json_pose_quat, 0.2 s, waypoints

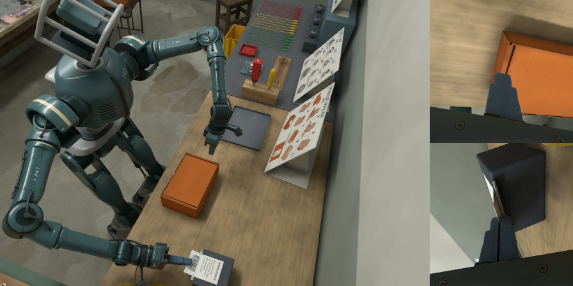R 611 -308 85, 87 43 -24, -25 -4 -97, 0. L 473 105 132, -6 -14 -99, 12 -98 13, 0. Base. Camera 804 -584 1100, -27 58 -77, 88 47 5
{"right": {"position": [0.611, -0.308, 0.085], "rotation": [0.537, -0.652, 0.441, -0.304], "gripper": 0.000}, "left": {"position": [0.473, 0.105, 0.132], "rotation": [0.067, 0.996, 0.058, -0.032], "gripper": 0.000}, "base": [0.000, 0.000, 0.000]}

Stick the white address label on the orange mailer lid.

{"right": {"position": [0.585, -0.312, 0.109], "rotation": [0.537, -0.653, 0.441, -0.302]}, "left": {"position": [0.473, 0.104, 0.134], "rotation": [0.068, 0.996, 0.058, -0.031]}, "base": [0.000, 0.000, -0.001]}
